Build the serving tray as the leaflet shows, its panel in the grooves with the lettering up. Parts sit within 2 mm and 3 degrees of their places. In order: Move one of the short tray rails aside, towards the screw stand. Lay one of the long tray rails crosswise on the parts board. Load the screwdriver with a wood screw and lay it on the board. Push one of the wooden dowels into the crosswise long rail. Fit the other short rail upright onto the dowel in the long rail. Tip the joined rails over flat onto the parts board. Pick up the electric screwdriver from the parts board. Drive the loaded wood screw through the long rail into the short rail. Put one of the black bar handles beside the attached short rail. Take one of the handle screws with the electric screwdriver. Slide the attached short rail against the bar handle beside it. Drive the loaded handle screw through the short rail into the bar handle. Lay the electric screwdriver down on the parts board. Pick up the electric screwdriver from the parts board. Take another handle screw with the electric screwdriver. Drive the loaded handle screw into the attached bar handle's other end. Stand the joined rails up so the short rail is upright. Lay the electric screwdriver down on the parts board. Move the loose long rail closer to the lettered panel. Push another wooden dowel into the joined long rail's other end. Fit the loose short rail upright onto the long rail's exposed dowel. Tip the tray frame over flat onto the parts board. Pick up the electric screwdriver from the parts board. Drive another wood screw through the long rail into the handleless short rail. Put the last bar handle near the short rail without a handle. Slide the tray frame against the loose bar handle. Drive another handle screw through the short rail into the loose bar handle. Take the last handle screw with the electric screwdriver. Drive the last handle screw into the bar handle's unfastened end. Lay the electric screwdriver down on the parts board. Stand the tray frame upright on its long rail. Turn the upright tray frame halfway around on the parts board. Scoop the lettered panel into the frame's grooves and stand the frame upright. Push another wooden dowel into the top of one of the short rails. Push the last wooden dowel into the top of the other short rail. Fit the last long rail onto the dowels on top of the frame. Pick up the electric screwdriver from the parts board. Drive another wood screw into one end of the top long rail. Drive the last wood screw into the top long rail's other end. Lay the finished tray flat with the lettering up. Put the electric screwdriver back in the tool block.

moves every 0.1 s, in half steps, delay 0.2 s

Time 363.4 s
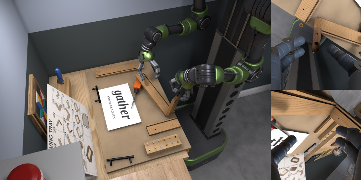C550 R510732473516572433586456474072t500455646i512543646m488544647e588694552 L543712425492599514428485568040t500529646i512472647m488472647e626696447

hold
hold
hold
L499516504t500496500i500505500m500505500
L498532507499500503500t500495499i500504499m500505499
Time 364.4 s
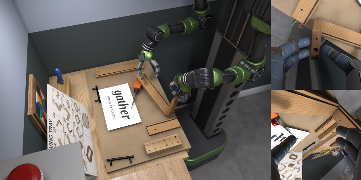C550 R509732474514572433588460475072t500455646i512543646m488544647e590693553 L542720427491599513428485568019t500518643i512482645m488482645e630695448

L496560508t500510503
L496556508
L496552508t500501500
L496546508m500499500
L498540505
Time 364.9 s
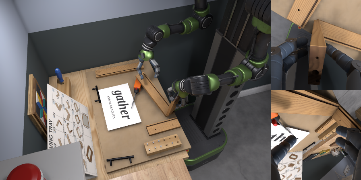C550 R509732474514572433588460475072t500455646i512543646m488544647e590693553 L541733428491599513429485568030t500525645i512477647m488478647e633694449

L499526504
hold
hold
hold
L502500499t500497500i500504500m500504500
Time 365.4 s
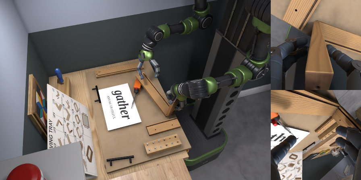C550 R509732474514572433588460475072t500455646i512543646m488544647e590693553 L540738429491599513429484568030t500524645i512477647m488477647e634694449

Lt500496500i500505500m500505500
Li500505500m500505500
Lt500496500i500505500m500505500
Lt500496500i500505500m500505500
Lt500496500i500505500m500505500
Lt500496500i500505500m500505500
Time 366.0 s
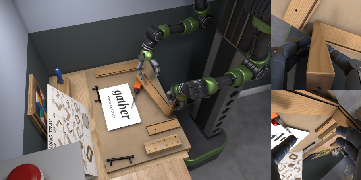C550 R509732474514572433588460475072t500455646i512543646m488544647e590693553 L540738429491599513429484568017t500518645i512484647m488485647e634694449

Lt500496501i500501500m500505500
Lt500501501m500505500
Lt500494497i500508497m500506497
Lt500479489i500519492m500516492
Lt500467479i500528486m500526486
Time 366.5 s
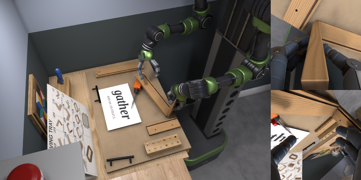C550 R509732474514572433588460475072t500455646i512543646m488544647e590693553 L541738429491599513429484568012t500516645i512485647m488488647e634694449

Lt500465477i500530484m500528484
hold
Lt500467479i500530484
hold
L501498502500500500500
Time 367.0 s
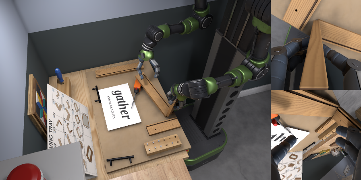C550 R509732474514572433588460475072t500455646i512543646m488544647e590693553 L540738429491599513428485568009t500514644i512486646m488489646e634694449

hold
hold
hold
hold
hold
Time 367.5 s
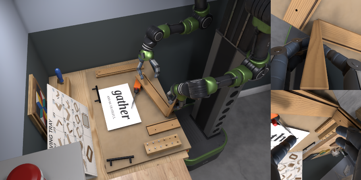C550 R509732474514572433588460475072t500455646i512543646m488544647e590693553 L540738429492599513428485568009t500514644i512487646m488489646e634694449

L500496500
hold
hold
hold
hold
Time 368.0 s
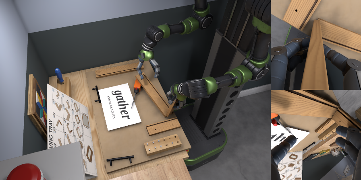C550 R509732474514572433588460475072t500455646i512543646m488544647e590693553 L540738429492599513428485568009t500514644i512487646m488489646e634694449

R503502497505494502500t500498500i500503501m500502500
R504504494511490507500
R507508491519482510500i500502500
R509510488524476513500
R510512486529472515500
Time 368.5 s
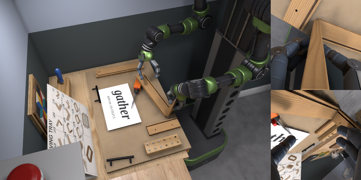C550 R510733473515576437590464478075t500453646i512546647m488546647e588694553 L540738429491599513428485568009t500514644i512487646m488489646e634694449

R509512484531470516500 Lm500529483
R509512484532470518500
R509512484532468518500
R511512483531468516500
R512514485531468516500
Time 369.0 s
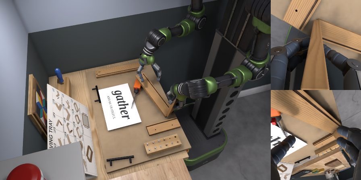C550 R511736471516589458597478491076t500453646i512546647m488546647e580696553 L540738429492599513428485568009t500514644i512487646m488489646e634694449

R512514485531470516500
R512514485532470518500
R511514483532468518500
R513514483532468518500
R513514483531468516500
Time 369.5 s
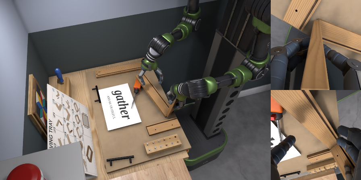C550 R513739468511598483599490510076t500453646i512546647m488546647e573697549 L540738429492599513428485568009t500514644i512487646m488489646e634694449

R514514485531470516500
R512514485531470516500
R512514485532468518500
R514514485532468518500
R514516485529468517500
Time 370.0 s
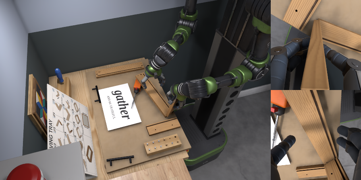C550 R515743465500600507595498530076t500453646i512546647m488546647e568698544 L540738429492599513428485568009t500514644i512487646m488489646e634694449

R514514485529470515500
R512514487526474514500
R509510490521478512500
R508508493516484509500
R506504498510490505500 L501498502
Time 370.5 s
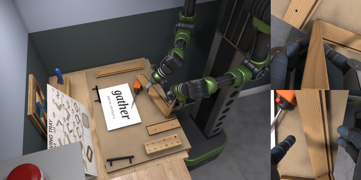C550 R517746462485596526587500549076t500453646i512546647m488546647e565698539 L540738429492599513428485568009t500514644i512487646m488489646e634694449

R504502499
hold
hold
hold
hold
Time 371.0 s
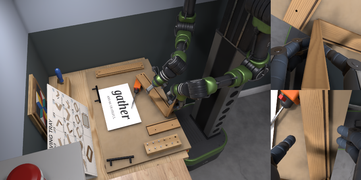C550 R518746462482594529585500553076t500453646i512546647m488546647e565698538 L540738429492599513428485568009t500514644i512487646m488489646e634694449

hold
hold
R498516507497500503500t500502500i500498500m500499500
R496532514495502504500t500510499i500492500m500492500
R494548519496502506500t500504500i500496500m500497500
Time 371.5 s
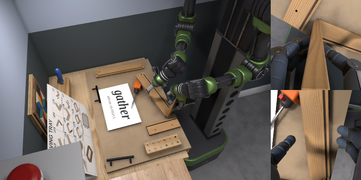C550 R517747462482594529585500553075t500453646i512546647m488546647e565698538 L540738429492599513428485568009t500514644i512487646m488489646e634694449

R492550520t500499500i500500501m500499500
R493546515i500503500
R494536513498500501500m500502500
R496524508
hold
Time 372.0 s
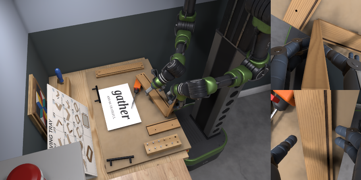C550 R516757465480594527585503552071t500455646i512544647m488543647e566698542 L540738429492599513428485568009t500514644i512487646m488489646e634694449

hold
hold
hold
Rt500507500i500492500m500493500
Rt500512500i500488500m500488500
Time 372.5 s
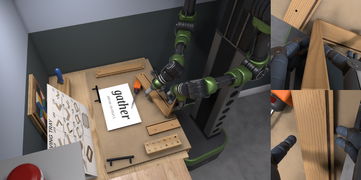C550 R515758465480594527585503552072t500455646i512544647m488543647e566698542 L540738429492599513428485568009t500514644i512487646m488489646e634694449

Rt500512500i500488500m500488500 Lt500468480i500529485m500530482
Rt500504499i500497499m500497499
Rt500516496i500488498m500488498
Rt500531489i500476494m500476494
Rt500539484i500469491m500469491
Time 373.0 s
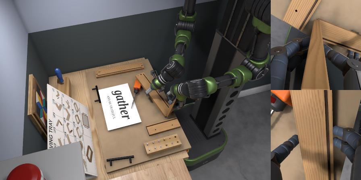C550 R515758465480594527585503552055t500464645i512536646m488536647e566698542 L540738429491599513428485568009t500514644i512487646m488489646e634694449

Rt500537485
Rt500539484i500465489m500466489
Rt500538485i500465490
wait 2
R506496504501502502500 L503498501501506502500
R509494507501506502500 L503498501501512502500
R515494512501508502500 L503498501501518502500
R515496514501510502500 L501498504501522502500
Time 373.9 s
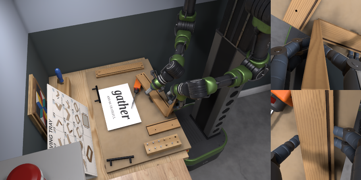C550 R516758466480594527586503551053t500466644i512536646m488536646e566698542 L540738429491599513429485569009t500514644i512487646m488489646e634694449

R518498515501510502500 L500498506501524502500
R518498515500512500500 L500498506500524500500
R518498515500512500500 L500498506500524500500
R518498515500512500500 L500498506500524500500
R518498515500510500500 L500498506500524500500
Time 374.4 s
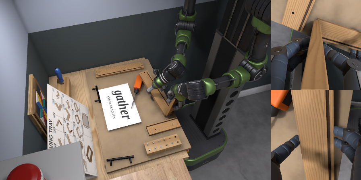C550 R519757468482594529590503544053t500466644i512536646m488536646e566698543 L540738430493599514441484579009t500514644i512487646m488489646e630695447

R518498515500510500500 L500498506500524500500
R518498515500512500500 L500498506500522500500
R520498514500512500500 L500498506501522502500
R519500512500512500500 L500498506498524501500
R519500512500510500500 L500498506498524501500
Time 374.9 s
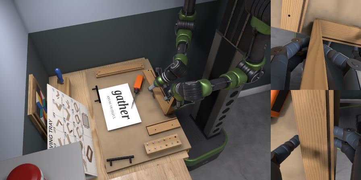C550 R522757471485594531593503536053t500466644i512536646m488536646e566698544 L540738431495599515455485588009t500514644i512487646m488489646e627696445

R515504512497508499500 L499496509496522499500
R510506511495506498500 L497496510495518498500
R505512509492502496500 L494496513492514494500
R503514508490500495500 L492498513491512493500
R500514506489498493500 L492498513491512493500
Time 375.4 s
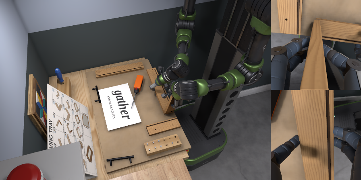C550 R525758473489595530596502529053t500466644i512536646m488536646e566698546 L539738432498599512469488594009t500514644i512487646m488489646e624697443

R499514504489500493500 L491496512491512493500
R499516504489500493500 L492498513491512493500
R499516504490498495500 L492498513491512493500
R499518504490498495500 L494500513491508493500
R499516504490498495500 L493500511492504494500
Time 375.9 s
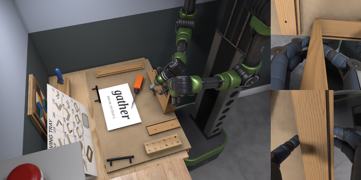C550 R525762474494597524596499528053t500466644i512536646m488536646e568697549 L538738434503600505476496597009t500514644i512487646m488489646e621697440

L496500508494502496500
hold
R503500501
R503500501
hold
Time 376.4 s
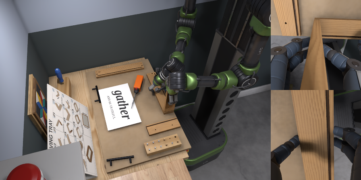C550 R525764474497598519596498528053t500466644i512536646m488536646e568697550 L536738436507600500478501598009t500514644i512487646m488489646e619698439

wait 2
L503500501
L503504501
L503510501
L503516501
L503520501
L503524501
L503526501
L504526501t500467479m500528485
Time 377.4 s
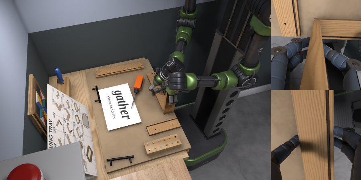C550 R525764474497598519596498528053t500465644i512536646m488535646e568697550 L536739436506600500478501598009t500514643i512487646m488489646e619698439

L504528501
L506530500
L506530500
L504528501
L504522499
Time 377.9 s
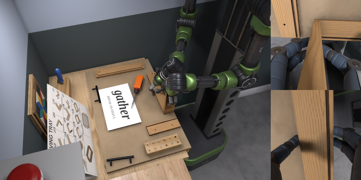C550 R525764474497598519596497528053t500465644i512535646m488535646e568697550 L536741436506600500478501598009t500513642i512486646m488488645e619698439

L504524501
L504528501
L504530499
L504532499
hold
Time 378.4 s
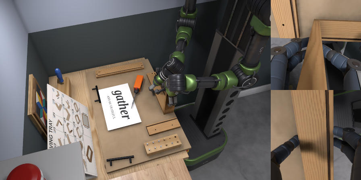C550 R525764474497598519596497528053t500465645i512535646m488535646e568697550 L536742436506600500478501598009t500512642i512486646m488488645e619698439

L504532499
hold
L504532499
hold
L504532499
hold
L504534499
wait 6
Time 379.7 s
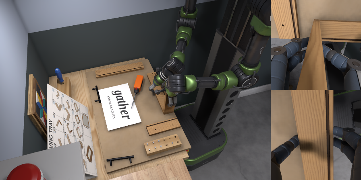C550 R525764474497598519596497528053t500465645i512535646m488535646e568697550 L536742436506600500478501598009t500512642i512486646m488488645e619698439

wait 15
R497500499500500500500
hold
hold
hold
R497500499500500500500
hold
hold
hold
Rt500528492i500476494m500476495 L504520501t500477488i500522490m500521491
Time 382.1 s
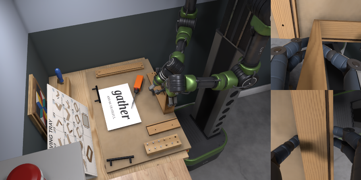C550 R525764474498598519596497528053t500465645i512535646m488535646e568697549 L536742436506600500478501598009t500512642i512486646m488488645e619698439

Rt500509499i500493499m500493499 L504508501t500493497i500507498m500507498
Rt500499500i500501500m500501500 L504506501t500501500i500499500m500499500
Rt500498500i500502500m500502500 L504506501t500502500i500498500m500498500
Rt500496500i500502500m500502500 Lt500503500i500497500m500497500
Rt500495500i500503500m500503500 Lt500504500i500495500m500495500
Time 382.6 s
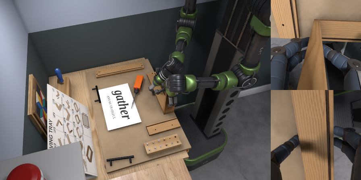C550 R525764474498598520596497528057t500464645i512538646m488537646e568697550 L536742436506600500479501598012t500515643i512484647m488486646e619698439

Rt500491500i500507500m500507500 Lt500513502i500489500m500488500
Rt500491500i500506500m500506500
Rt500495501i500504500m500504500 Lt500508502i500494500
hold
hold
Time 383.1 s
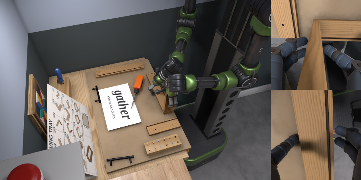C550 R524764474498598519596497528072t500454645i512544646m488544646e568697550 L536742436507600500479501598035t500527644i512474647m488475646e619698439

hold
hold
hold
R503486501501498502500t500501500 L504488499
R501466502 L506468500
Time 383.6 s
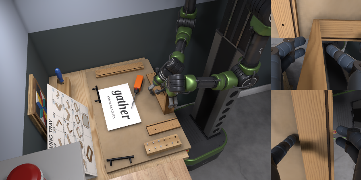C550 R524764474497598519596497528073t500454646i512544646m488544646e568697550 L536742436506600500479501598038t500528645i512473647m488473646e619698439

R491446505497498499500 L518448504
R478438510497502497500 L538436512
R469448509501504496500 L567436521
R465464504506506500500 L592448527498500501500t500498501i500502500m500502501
R477480489507502502500 L600480518497498510500t500495499i500505499m500504500
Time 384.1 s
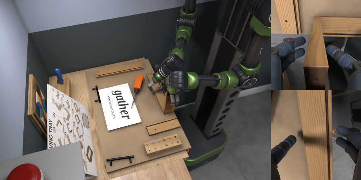C550 R522756475498598518596497528072t500455646i512544646m488544646e569697551 L540734437507600501479501598038t500528645i512473647m488473646e623697440

R490488478504500505500 L593518505495496521500t500499500i500501499m500502500
R501494478 L580552491494494532500i500501500
R504498486499498504500 L567572485493492539500i500499500
L559584485489492542500
R500500500 L552588492488492545500
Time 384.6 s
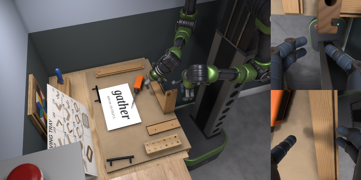C550 R519752472497598521596497527072t500455646i512544646m488544646e568698546 L558736438492600498476500597034t500526645i512475646m488475646e649689449

L551590499486492543500
L546586505486490543500
L543578508484490540500
L537566508485490535500
L531552508487492528500
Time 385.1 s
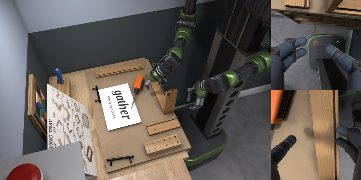C550 R519752472496598521596498527072t500455646i512544646m488544646e568698546 L567752437465593489470500596034t500526645i512475646m488475646e664674467

L522538507490492520500
L513522506494496513500
L505510502
hold
hold
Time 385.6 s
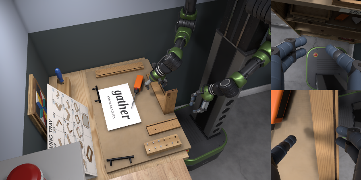C550 R519752472496598521596498527072t500455646i512544646m488544646e568698546 L572761438451585480465502594034t500526645i512475646m488475646e665669476

hold
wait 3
R497500499 L499502498
hold
hold
L500500500
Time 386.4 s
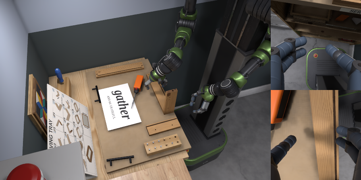C550 R519752472496598521596498527072t500455646i512544646m488544646e568698546 L572761438451585480465502594034t500526645i512475646m488475646e663669478

hold
hold
hold
B493501498
B482502494
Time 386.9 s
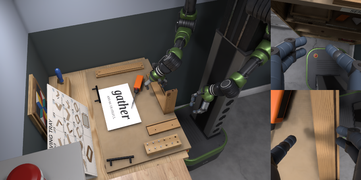C550 R518752472496598521596498527072t500455646i512544646m488544646e568698546 L572761438451585480465502594034t500526645i512475646m488475646e663669479

B469503490
B458504487
B448506484
B441507482
B437508480
